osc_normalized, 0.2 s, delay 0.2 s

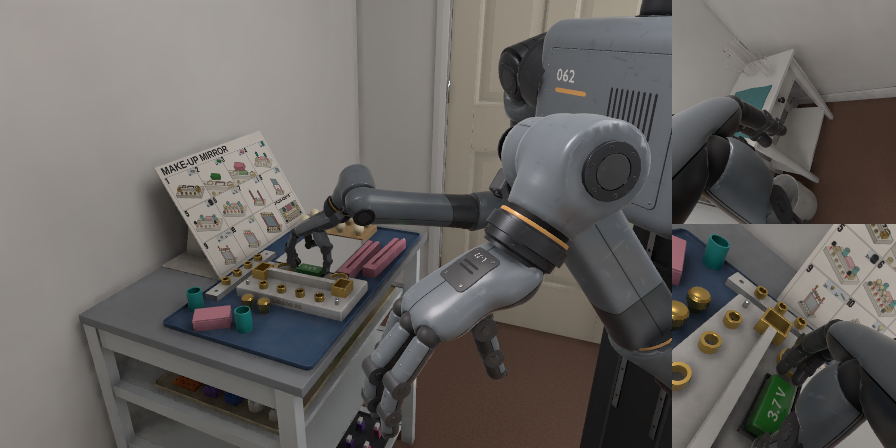R 426 -453 838, 4 1 -100, 75 -67 3, 62, tips 17 7 124, 27 86 125, 6 86 125, -13 42 57. L 452 203 1042, 0 0 -100, -100 0 0, 96, tips 17 13 122, 29 -106 123, 6 -107 125, -18 -107 121. Camera 627 522 1346, -24 -89 -38, -96 28 -4

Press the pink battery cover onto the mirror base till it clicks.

[0.190, 0.070, 0.038, 0.001, 0.018, 0.140, -0.75, 0.000, -0.024, 0.000, 0.001, 0.025, 0.000, 0.000, 0.025, 0.000, 0.002, 0.002, 0.012, 0.000, 0.000, 0.000, 0.000, 0.000, 0.000, -1.00, 0.000, 0.000, 0.000, 0.000, 0.000, 0.000, 0.000, 0.000, 0.000, 0.000, 0.000, 0.000]
